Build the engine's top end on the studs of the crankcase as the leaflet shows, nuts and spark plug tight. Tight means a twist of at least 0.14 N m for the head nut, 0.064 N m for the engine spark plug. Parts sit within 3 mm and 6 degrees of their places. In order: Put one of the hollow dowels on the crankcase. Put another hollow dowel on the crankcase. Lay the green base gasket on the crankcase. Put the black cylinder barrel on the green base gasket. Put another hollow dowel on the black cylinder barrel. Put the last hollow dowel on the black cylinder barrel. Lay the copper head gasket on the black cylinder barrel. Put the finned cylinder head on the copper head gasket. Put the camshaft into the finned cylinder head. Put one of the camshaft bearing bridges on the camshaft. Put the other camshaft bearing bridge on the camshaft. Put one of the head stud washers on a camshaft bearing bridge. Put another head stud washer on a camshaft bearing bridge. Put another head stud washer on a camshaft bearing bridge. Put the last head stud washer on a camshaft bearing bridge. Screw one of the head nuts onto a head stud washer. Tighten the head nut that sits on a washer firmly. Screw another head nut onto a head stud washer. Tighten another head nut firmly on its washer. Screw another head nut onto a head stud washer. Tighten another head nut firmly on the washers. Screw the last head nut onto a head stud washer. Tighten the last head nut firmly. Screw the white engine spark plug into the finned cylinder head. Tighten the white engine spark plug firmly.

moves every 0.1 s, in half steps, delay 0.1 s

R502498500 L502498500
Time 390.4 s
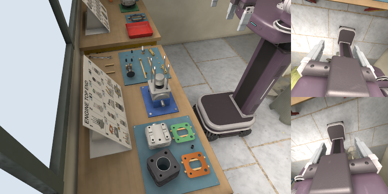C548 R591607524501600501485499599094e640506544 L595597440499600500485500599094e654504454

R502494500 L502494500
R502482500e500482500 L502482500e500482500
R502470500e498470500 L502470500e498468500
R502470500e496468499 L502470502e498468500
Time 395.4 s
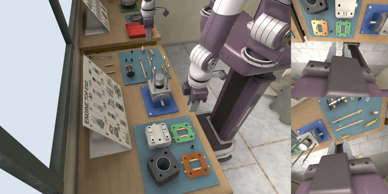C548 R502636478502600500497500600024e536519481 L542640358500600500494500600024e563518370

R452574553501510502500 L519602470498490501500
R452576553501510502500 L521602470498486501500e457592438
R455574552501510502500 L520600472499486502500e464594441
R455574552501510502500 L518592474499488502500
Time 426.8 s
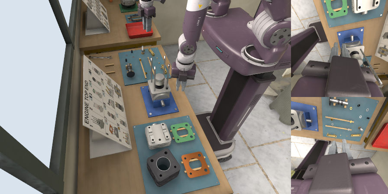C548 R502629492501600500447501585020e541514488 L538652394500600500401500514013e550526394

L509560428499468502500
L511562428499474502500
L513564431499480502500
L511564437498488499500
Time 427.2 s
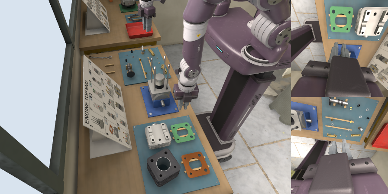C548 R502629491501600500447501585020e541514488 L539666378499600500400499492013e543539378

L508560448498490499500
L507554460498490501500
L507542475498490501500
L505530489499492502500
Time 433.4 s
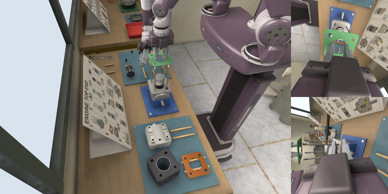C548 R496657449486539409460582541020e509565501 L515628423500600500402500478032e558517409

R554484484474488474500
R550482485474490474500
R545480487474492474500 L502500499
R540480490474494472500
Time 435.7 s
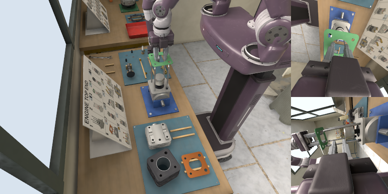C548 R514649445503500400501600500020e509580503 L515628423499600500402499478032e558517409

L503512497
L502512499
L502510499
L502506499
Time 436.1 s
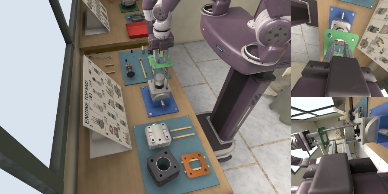C548 R514649445503500400501600500020e509580503 L515631422500600500402500478032e557519409

L502504499
hold
hold
hold
L502502499
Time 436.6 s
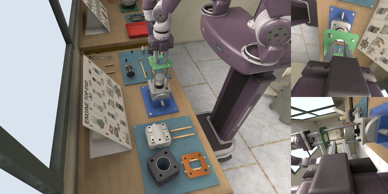C548 R514649445503500400501600500020e509580503 L515632422499600500402499478032e556519409

L502506499500502500500
L502518499
L502530499
R502498499 L502542499
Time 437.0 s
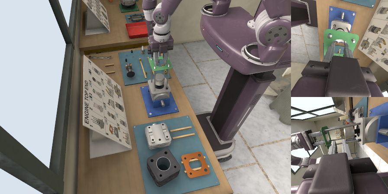C548 R514649445503500400501600500020e509580503 L515635422500600500402500479032e555521410

L503550497
R504498495 L503550497
R503498488 L502544499
R503498480 L502532499
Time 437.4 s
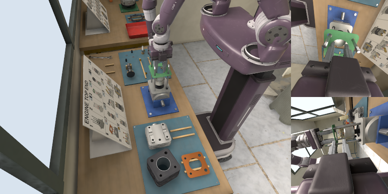C548 R514649444503500400501600500020e509580503 L515646422500600500402500479032e549528411

R503498474 L502518499
R503498466499500502500 L502506499
R502498461
R504498464
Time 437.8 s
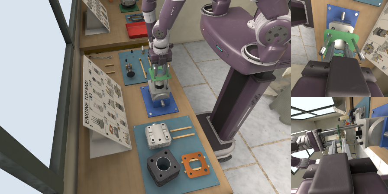C548 R514648438504500400500600500020e508580498 L515650422500600500402500479032e547531412

R504498470
R502498478
R501498488
R504498495
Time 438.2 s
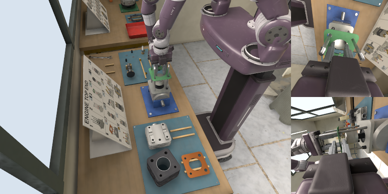C548 R514648432504500400500600500020e508580491 L515650422499600500402499479032e547531412

hold
hold
R501500498500500500480
hold
R502498499
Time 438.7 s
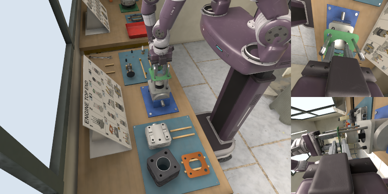C548 R514649432503500400500600500005e508580490 L515650422499600500402499479032e547531412

hold
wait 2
L502500499500500500490
L502500499500500500490
L502500499500500500490
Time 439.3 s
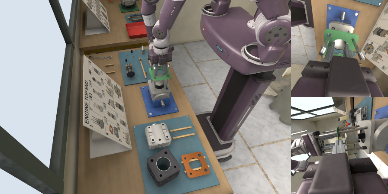C548 R514649432503500400500600500001e508580490 L515649422500600500402500479032e547531412

L502498499500500500494
hold
hold
R502500499 L502494499
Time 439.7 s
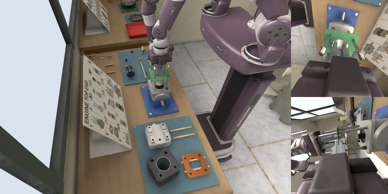C548 R514649432503500400500600500001e508580490 L515650422500600500402500479016e547531412

R502504499 L502488499
R502510499 L502476499
R502518499 L502460499
R502528499502500501500 L501444498
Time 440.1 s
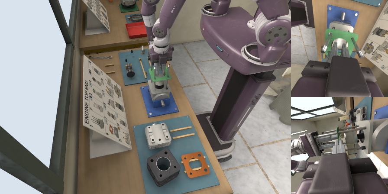C548 R514650432503500400500600500001e508582490 L515647422500600500402500479016e548529412

R502534499504500501500 L502432499
R502538501 L502430499
R502538501 L502436499
R501536498502500501500 L502452499
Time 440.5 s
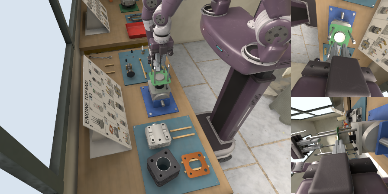C548 R514657432504501400500600501001e508588490 L515634422499600500402499479016e555520410

R501530498504500501500 L502470501
R502524499 L502484501
R502514499502500501500
R502506501
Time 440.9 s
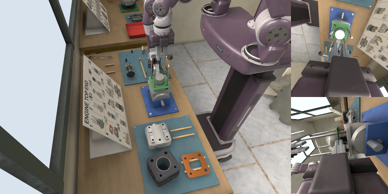C548 R514664432504502400500600502001e510595490 L515626422500600500402500479016e559517408

hold
R502500499
hold
hold
hold
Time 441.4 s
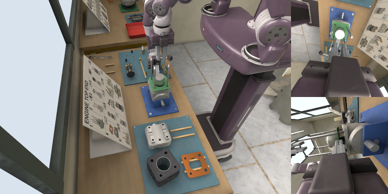C548 R514665432504503400500600503001e510595490 L515626422500600500402500479016e559517408

L502498499
R502502499
R502506499502500501500
R501506498504500501500
R501504498
R502504499
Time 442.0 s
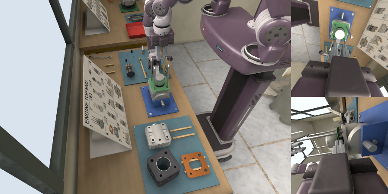C548 R514667432504504400499600504001e510596490 L515626422500600500402500479016e559517408

hold
hold
hold
R501496498500500500511 L503498488501498502500
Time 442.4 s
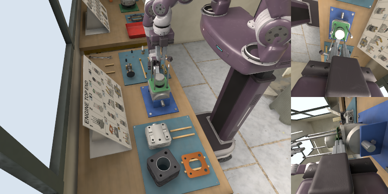C548 R514667432504504400499600504001e510596490 L515626422500600500402500479016e559517408

R501492498 L503498474501494502500
R501498498 L501500452500494500500
R502498499502500501500 L498500431500494500500
R502496501 L501500413500492500500
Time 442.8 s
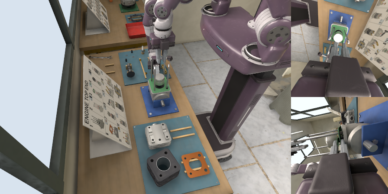C548 R514666432504504400499600504011e510596490 L515626415499600501403499476016e559516405

R501496502 L502504403498492499496
R502498509 L503514399498494499500
R503498513 L502524401498494499500
R502496523 L502534403498494501500
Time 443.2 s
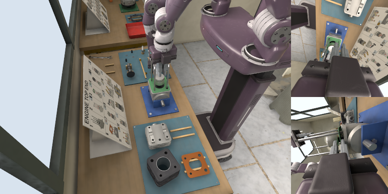C548 R514666433504505400499600505012e510595491 L515629394499600501404500471012e558516395

R500492531 L499542404498494501500
R500490537 L501548407498492499500
R500490539 L501550407498492499500
R500492531 L502550409498494501500
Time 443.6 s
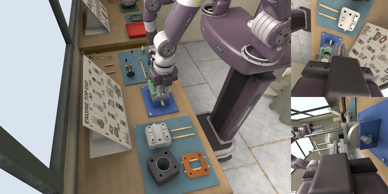C548 R513665441504505400499600505012e510594498 L515638374500600501406500465012e553522383

R501492519 L502550409498494501500
R504494509 L501550407498494501500
L501550405498492501500
L501550407498492501500
